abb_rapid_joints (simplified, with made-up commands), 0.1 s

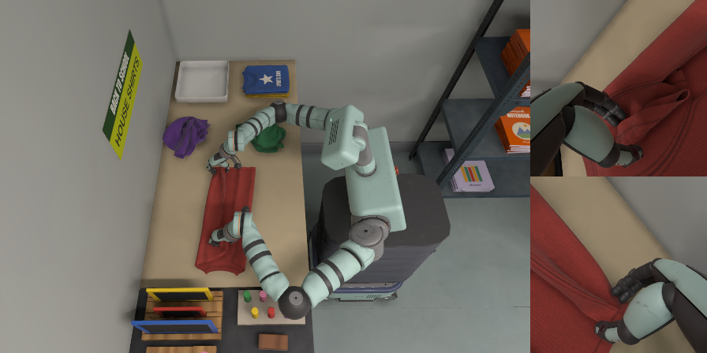R joints 82 47 -40 97 87 -115 92, 643 -138 823, -10 0 -99, 99 -1 -10, 36, tips 13 15 104, 17 64 105, 4 63 105. L joints 99 67 -69 108 93 -91 95, 611 167 828, -10 0 -99, -99 0 10, 36, tips 13 -15 104, 18 -63 105, 4 -64 105. Torso joints 90. Base. Camera 447 676 2129, 1 -52 -86, -100 0 -1
T_ROB_R: MoveAbsJ [81.8,47.1,-40.1,97.5,87.0,-115.0,92.2], v10, fine, tool0;
T_ROB_R: g_MoveTo 36.0;
T_ROB_R: Set_thumb [12.8,15.0,104.0];
T_ROB_R: Set_index [17.3,63.7,105.4];
T_ROB_R: Set_middle [3.6,63.5,104.9];
T_ROB_L: MoveAbsJ [99.1,66.7,-69.4,108.0,92.7,-90.9,94.6], v10, fine, tool0;
T_ROB_L: g_MoveTo 36.5;
T_ROB_L: Set_thumb [12.9,-14.5,104.4];
T_ROB_L: Set_index [18.0,-63.4,105.4];
T_ROB_L: Set_middle [3.5,-63.8,105.4];
Set_torso [90.4];
Set_base [0.0,0.0,0.0];

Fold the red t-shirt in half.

T_ROB_R: MoveAbsJ [81.0,48.6,-40.8,101.9,88.8,-116.6,96.0], v200, fine, tool0;
T_ROB_R: g_MoveTo 35.7;
T_ROB_R: Set_thumb [12.8,14.4,104.0];
T_ROB_R: Set_index [17.3,63.6,105.4];
T_ROB_R: Set_middle [3.6,63.4,105.0];
T_ROB_L: MoveAbsJ [98.8,69.3,-69.6,113.5,93.0,-91.9,98.0], v300, fine, tool0;
T_ROB_L: Set_thumb [12.7,-14.4,104.5];
T_ROB_L: Set_index [18.0,-63.2,105.4];
T_ROB_L: Set_middle [3.8,-64.2,105.4];
